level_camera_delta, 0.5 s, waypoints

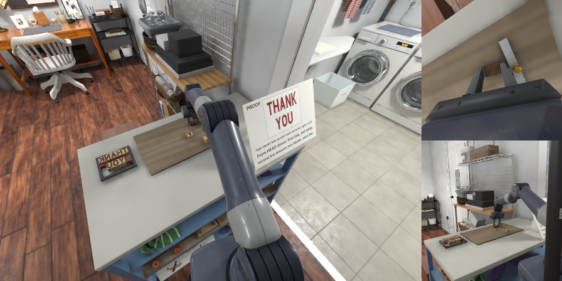R -96 651 751, -10 96 25, 93 0 36, 40. Base. Head -12 47. Camera 688, 0 73 68, 100 0 0

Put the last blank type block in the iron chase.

R500488500500500500460 B500500500 E501500
